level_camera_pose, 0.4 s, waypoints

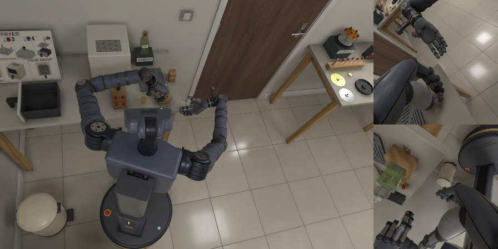R 245 1361 879, -95 -28 -12, -26 95 -15, 96, tips 15 -12 123, 21 106 124, 4 106 125, -13 107 122, -28 104 102. L 82 1336 875, -8 100 -4, -99 -8 -13, 8, tips 14 -35 125, 24 -59 125, 5 -59 125, -10 -43 56, -22 -42 51. Base. Camera 2351, 16 87 47, 98 -18 0
R561840470405472488474595485096t500500500i500500500m500500500r500500500l500500500 L520834469492600496401492487008t500500500i500500500m500500500r500500500l500500500 B500500500

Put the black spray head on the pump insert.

L527825491500600500400500508000t504477492i497514494m501510495l501500501
